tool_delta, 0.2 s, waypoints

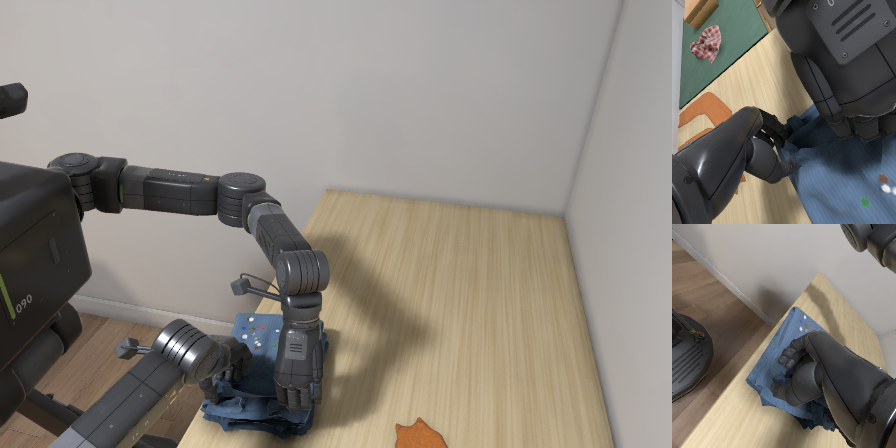R -213 717 602, 0 100 0, 13 0 99, 31, tips 15 24 125, 21 70 125, 4 69 126, -12 70 122, -28 72 109. L -78 711 594, 3 96 28, 11 -28 95, 31, tips 15 -24 124, 21 -70 125, 4 -70 125, -13 -71 122, -28 -73 109. Base. Camera 791, 0 54 84, 100 1 0

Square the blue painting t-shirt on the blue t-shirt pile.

R500499500500500500488t500507500i500495500m500494500r500495500l500495500 L500502501501500500492t500496500i500504500m500505500r500506500l500505500 B499499500
